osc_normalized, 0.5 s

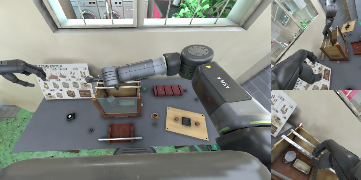R 431 94 248, 0 -3 -100, 100 1 0, 7, tips 15 35 125, 24 58 125, 7 57 125, -11 42 57, -22 41 52. L 379 450 372, 12 -17 -98, -56 80 -20, 40, tips 15 -19 124, 24 -74 126, 6 -74 125, -10 -40 66, -22 -39 60. Base. Head -2 54. Camera 66 2 715, 59 -2 -81, -3 -100 0

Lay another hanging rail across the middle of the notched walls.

[-0.003, 0.002, -0.013, 0.000, 0.000, 0.000, 1.00, -0.006, -0.026, 0.008, 0.005, 0.009, 0.001, 0.003, 0.011, 0.003, 0.000, 0.000, 0.000, 0.000, 0.000, 0.000, 0.002, 0.000, -0.001, 0.000, 0.000, 0.000, 0.18, 0.000, 0.000, 0.000, 0.000, 0.000, 0.000, 0.000, 0.000, 0.000, 0.000, 0.000, 0.000, 0.000, 0.000, 0.000, 0.000, 0.000, 0.000, 0.000, 0.000]
